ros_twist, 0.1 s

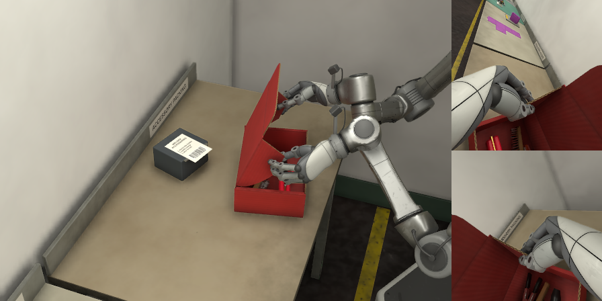R 649 -152 976, 85 35 -40, 28 -93 -23, 0, tips 17 41 134, 23 57 136, 7 59 135, -11 57 131. L 650 103 976, 84 -37 -40, -30 -93 23, 0, tips 17 -42 134, 25 -57 135, 8 -59 136, -11 -57 131. Base. Camera 654 1302 1979, 8 -77 -63, -99 -11 1

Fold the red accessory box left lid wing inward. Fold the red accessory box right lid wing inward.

right_twist: {linear: {x: -0.049, y: -0.013, z: -0.070}, angular: {x: -0.22, y: -0.63, z: -0.09}}
right_gripper: {position: 0.000}
right_thumb: {thumb_x: 0.000, thumb_y: 0.000, thumb_z: 0.000}
right_index: {index_x: 0.000, index_y: 0.000, index_z: 0.000}
right_middle: {middle_x: 0.000, middle_y: 0.000, middle_z: 0.000}
right_ring: {ring_x: 0.000, ring_y: 0.000, ring_z: 0.000}
left_twist: {linear: {x: -0.047, y: 0.012, z: -0.070}, angular: {x: 0.20, y: -0.66, z: 0.10}}
left_gripper: {position: 0.000}
left_thumb: {thumb_x: 0.000, thumb_y: 0.000, thumb_z: 0.000}
left_index: {index_x: 0.000, index_y: 0.000, index_z: 0.000}
left_middle: {middle_x: 0.000, middle_y: 0.000, middle_z: 0.000}
left_ring: {ring_x: 0.000, ring_y: 0.000, ring_z: 0.000}
cmd_vel: {linear: {x: 0.000, y: 0.000}, angular: {z: 0.00}}
